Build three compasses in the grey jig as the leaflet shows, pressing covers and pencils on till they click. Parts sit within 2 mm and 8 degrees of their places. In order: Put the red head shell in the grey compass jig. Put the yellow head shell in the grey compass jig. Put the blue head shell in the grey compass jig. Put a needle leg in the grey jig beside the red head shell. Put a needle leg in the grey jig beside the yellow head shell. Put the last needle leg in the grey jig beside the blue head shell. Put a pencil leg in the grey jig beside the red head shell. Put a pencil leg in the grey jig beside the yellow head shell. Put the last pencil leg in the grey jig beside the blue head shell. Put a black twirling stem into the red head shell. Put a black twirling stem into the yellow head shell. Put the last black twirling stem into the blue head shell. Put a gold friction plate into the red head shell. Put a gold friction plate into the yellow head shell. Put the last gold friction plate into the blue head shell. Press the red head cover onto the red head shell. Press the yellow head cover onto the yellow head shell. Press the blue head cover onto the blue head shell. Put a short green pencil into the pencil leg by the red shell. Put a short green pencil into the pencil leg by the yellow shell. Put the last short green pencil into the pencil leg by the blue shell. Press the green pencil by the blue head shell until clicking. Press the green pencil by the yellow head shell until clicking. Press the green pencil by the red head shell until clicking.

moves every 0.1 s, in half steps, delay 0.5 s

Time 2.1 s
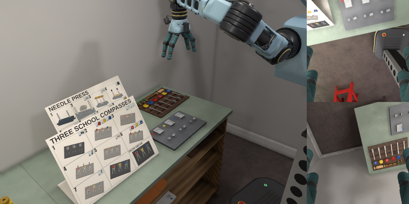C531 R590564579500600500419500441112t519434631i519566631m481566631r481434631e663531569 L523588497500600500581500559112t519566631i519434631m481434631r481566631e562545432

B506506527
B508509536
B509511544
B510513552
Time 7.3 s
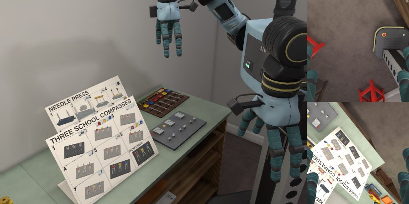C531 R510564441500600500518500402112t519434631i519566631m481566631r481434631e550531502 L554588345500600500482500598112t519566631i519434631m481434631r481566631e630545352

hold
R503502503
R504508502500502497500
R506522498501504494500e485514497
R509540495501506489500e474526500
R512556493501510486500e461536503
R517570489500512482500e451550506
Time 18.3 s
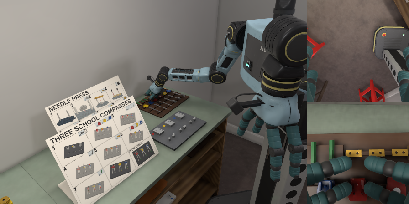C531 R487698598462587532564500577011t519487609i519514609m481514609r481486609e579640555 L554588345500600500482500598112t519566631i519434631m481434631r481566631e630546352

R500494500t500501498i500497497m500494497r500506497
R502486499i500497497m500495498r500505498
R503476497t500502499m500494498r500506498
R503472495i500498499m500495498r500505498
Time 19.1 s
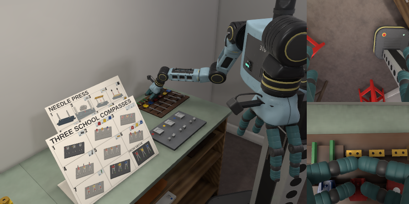C531 R487698598462587532564500577000t519494608i519507609m481511609r481489609e579640555 L554588345500600500482500598112t519566631i519434631m481434631r481566631e630546352

hold
hold
hold
R503494487
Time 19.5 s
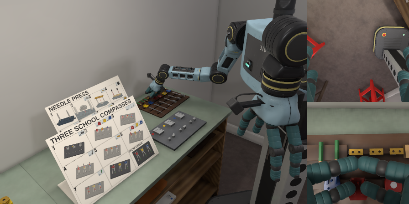C531 R487693596462587532564500577000t519494609i519507609m481511610r481489610e581640555 L554588345500600500482500598112t519566631i519434631m481434631r481566631e630546352

R505490468
R509490436
R514490406
R514494381
R514496365500502500500e523524445
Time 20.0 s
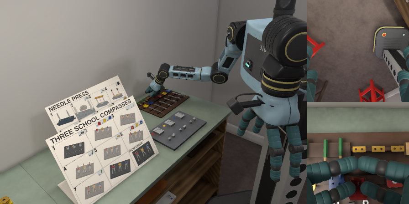C531 R487692595462587532564500577000t519494609i519507609m481511610r481489610e581640556 L554588345500600500482500598112t519566631i519434631m481434631r481566631e630546352

R515500356e520522442
R513500355e516518441
R513500355497502500500e511516434
R513498355e507512432
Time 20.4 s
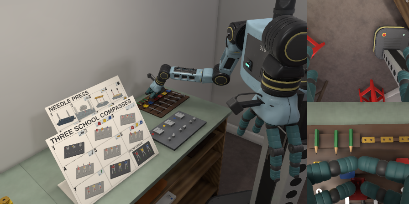C531 R488691587462587532564500577000t519494609i519507609m481511610r481489610e584642552 L554588345500600500482500598112t519566631i519434631m481434631r481566631e630546352

R512498353500502500500e501510432
R509498353500502500500e497508430
R507502357e493506431
R508504362e491502432
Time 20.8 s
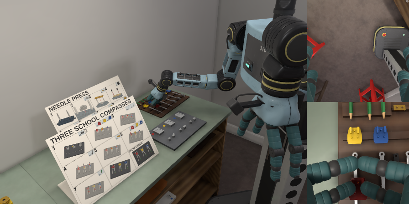C531 R490690565462586533564499576000t519494609i519507609m481511610r481489610e588646543 L554588345500600500482500598112t519566631i519434631m481434631r481566631e629546352

R505508377498502501500e489498439
R505510395e488496448
R504514422i500499499e491496461
R504514448e491498474
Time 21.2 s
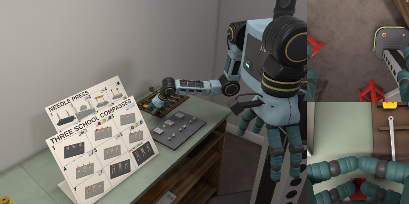C531 R492690541462586533565500576000t519494609i519507609m481511610r481489610e588648532 L554588345500600500482500598112t519566631i519434631m481434631r481566631e629546352

R503510472
R503506487i500498499
hold
hold
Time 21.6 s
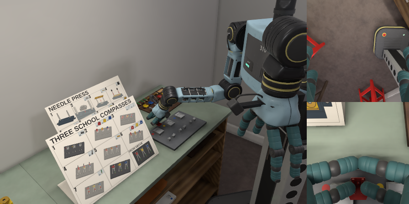C531 R493691521462586534566500575000t519494609i519507609m481511610r481489610e587648522 L554588345500600500482500598112t519566631i519434631m481434631r481566631e630546352

hold
hold
hold
R501500504
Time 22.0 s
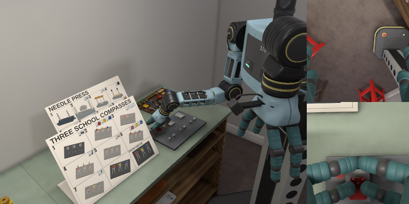C531 R493693514462586533566500575000t519494609i519507609m481511610r481489610e586648519 L554588345500600500482500598112t519566631i519434631m481434631r481566631e630546352

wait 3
R503502503
R503506503
R503508503
R501510502
R503508503500498500500
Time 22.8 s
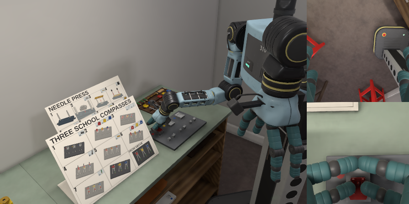C531 R493694514462586533566500575000t519494609i519507609m481511610r481489610e587648519 L554588345500600500482500598112t519566631i519434631m481434631r481566631e630546352

R504506505
R507504502
R507504499
R503504497
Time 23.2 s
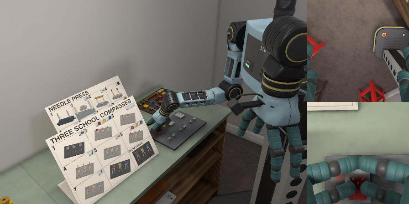C531 R493694514462586533566500575000t519494609i519507609m481511610r481489610e587648519 L554588345500600500482500598112t519566631i519434631m481434631r481566631e630546352

R499504496
R494500499
R495500504500500500500
hold
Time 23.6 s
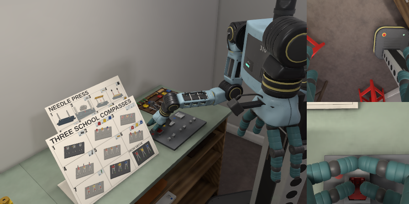C531 R493695514462586533566500575000t519494609i519507609m481510610r481488611e587648519 L554588344500600500482500598112t519566631i519434631m481434631r481566631e630546352

R501500504
Rt500498499i500501499m500498497r500503497
R503500503t500494500i500505500m500502498r500498498
Rt500491500i500508500m500505498r500495498
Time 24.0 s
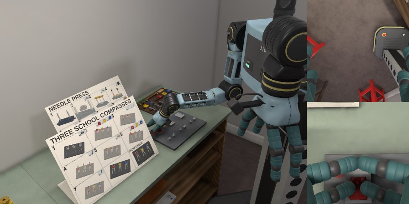C531 R493696513462587533566500575000t519494609i519507609m481511610r481489611e587648519 L555588345500600500482500598112t519566631i519434631m481434631r481566631e630546352

Rt500492501i500508501
Rm500504500r500496500
hold
Ri500501500
hold
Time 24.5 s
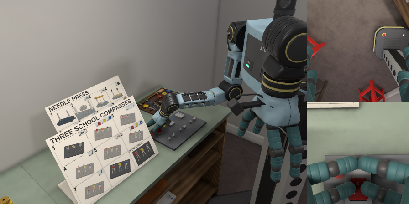C531 R493696514462587533566500575000t519492608i519508609m481511610r481489610e587648519 L554588345500600500482500598112t519566631i519434631m481434631r481566631e629546352

hold
R503486503
R502472509
R505468535
R506470567t500498500i500502500m500502500r500498500
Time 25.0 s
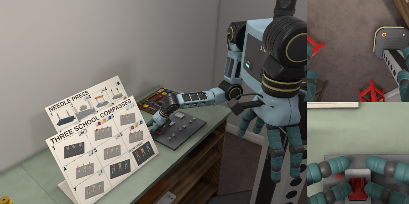C531 R493696514462587533566500575016t519484609i519516609m481516609r481484609e587648519 L554588345500600500482500598112t519566631i519434631m481434631r481566631e630546352

R503480601e510504551
R495488623500498500500e505502563
R485496634e495498566
R476498635500498500500e485496564
R468498635500498500500e477492560
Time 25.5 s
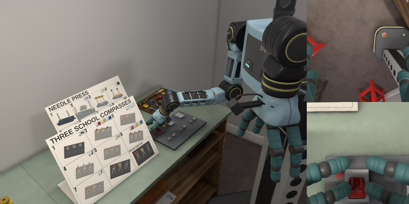C531 R493693515462587533566500575016t519484609i519516609m481516609r481484609e587648519 L554588345500600500482500598112t519566631i519434631m481434631r481566631e630546352

R461498632e468490559
R454496630e459486557
R449498627501498502500e452482555
R445498622e445478553
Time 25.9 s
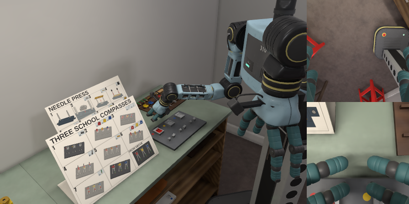C531 R493690532462587532565500576019t519482609i519518609m481518609r481482609e588648528 L555588345500600500482500598112t519566631i519434631m481434631r481566631e630546352

R445502617501498502500
R450504603
R457508584500498500500
R468510562
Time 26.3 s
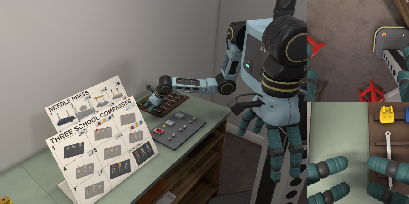C531 R487691553462587532564500577020t519482609i519518609m481518609r481482609e584647538 L554588345500600500482500598112t519566631i519434631m481434631r481566631e630546352

R479510540
R489508522
R496504511
hold
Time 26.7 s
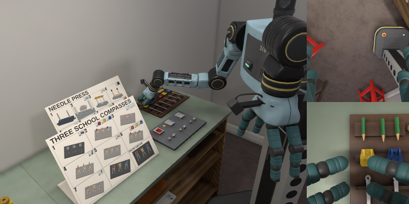C531 R478691572462587532564500577020t519482609i519518609m481518609r481482609e575643545 L554588345500600500482500598112t519566631i519434631m481434631r481566631e630546352

hold
hold
hold
hold
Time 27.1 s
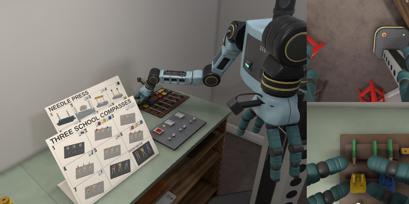C531 R473693580462587532563500578020t519482609i519518609m481518609r481482609e569640548 L554588345500600500482500598112t519566631i519434631m481434631r481566631e630546352

R502500499
R500500497
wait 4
R501508502
R501516502498498501500
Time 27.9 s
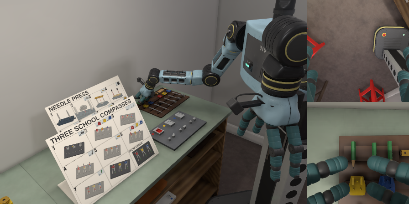C531 R473693580462587532563499578020t519482609i519518609m481518609r481482609e569640548 L554588345500600500482500598112t519566631i519434631m481434631r481566631e630546352

R501522502
R501522502
R503518500
R502514499
hold
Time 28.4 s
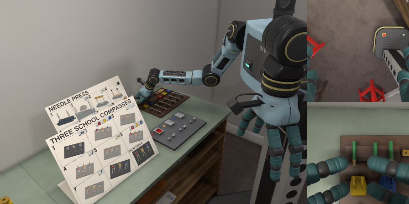C531 R473693580462587532563499578020t519482609i519518609m481518609r481482609e569640548 L554588345500600500482500598112t519566631i519434631m481434631r481566631e630546352

hold
R501500502
Rt500505500i500495500m500495500r500505500
hold
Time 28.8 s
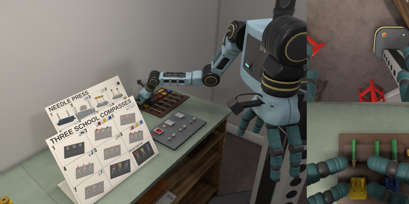C531 R473697580461587531562500578020t519482609i519518609m481518609r481482609e569640548 L554588345500600500482500598112t519566631i519434631m481434631r481566631e630546352

Rt500505500i500495500r500505500
Rt500505500i500495500m500495500r500505500
Rt500505500i500495500m500495500r500505500
Rt500505500i500495500m500495500r500505500
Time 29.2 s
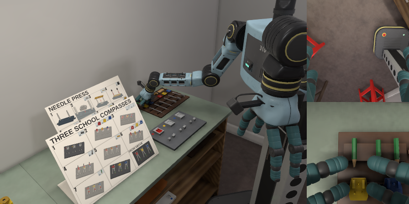C531 R473698580461587531562500578020t519482609i519518609m481518609r481482609e568640547 L554588345500600500482500598112t519566631i519434631m481434631r481566631e630546352

Rt500505500i500495500m500498500r500502500
Rt500505500i500495500m500500499r500500499
Rt500500499i500499498m500497498r500503498
R501494502t500500499i500499498
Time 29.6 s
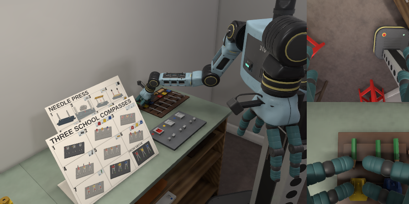C531 R473698580461587531562500578007t519489609i519512609m481512609r481488609e568640547 L554588345500600500482500598112t519566631i519434631m481434631r481566631e630546352

R503486500
R504478499t500501499i500498498m500496497r500504497
R505472496i500497498m500495497r500505497
R510472490t500501499
R513474484t500500499i500499499m500497498r500503498
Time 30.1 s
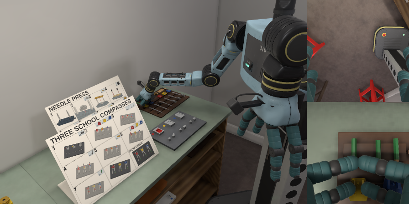C531 R473698580461587531562500578000t519494610i519507610m481511609r481489610e568640547 L554588345500600500482500598112t519566631i519434631m481434631r481566631e630546352

R513482487
hold
hold
hold
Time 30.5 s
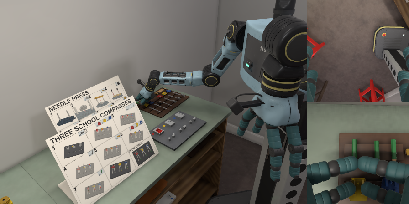C531 R473695580461587531562500578000t519494609i519507608m481511610r481489610e569640548 L554588345500600500482500598112t519566631i519434631m481434631r481566631e630546352

hold
R510496490
R521492475
R538490448500502500500e541516487
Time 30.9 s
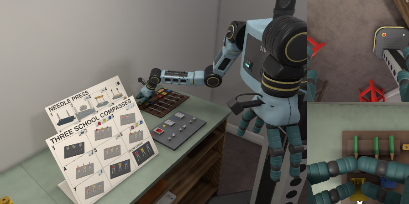C531 R474692578461587531562500578000t519493608i519507608m481511610r481489610e571641547 L554588345500600500482500598112t519566631i519434631m481434631r481566631e630546352

R555490425
R571494403
R581498390500502500500
R586498384500504500500e579520451
R586500381e578514450
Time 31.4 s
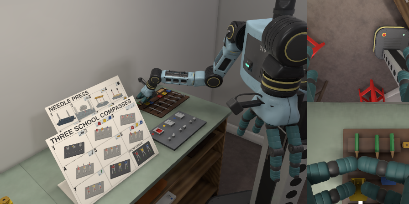C531 R475692576461587531562500578000t519493608i519507608m481511610r481489610e573642547 L554588345500600500482500598112t519566631i519434631m481434631r481566631e630546352

R584502382499504498500e575510449
R581504387e569506449
R574508401499504498500e561502455
R563512415
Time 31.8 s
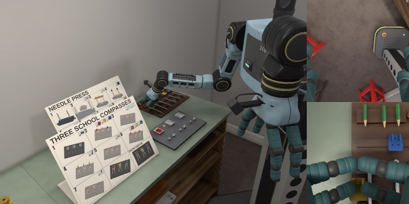C531 R485690563461586531563500578000t519493608i519507608m481511610r481489610e583646542 L554588345500600500482500598112t519566631i519434631m481434631r481566631e630546352

R548516438
R533518458
R519512476
hold
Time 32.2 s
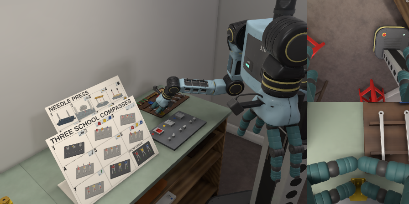C531 R498690544461586532564500577000t519493608i519507608m481511610r481489610e596648534 L554588345500600500482500598112t519566631i519434631m481434631r481566631e629546352

R505502496500500500500
hold
R501500502
hold
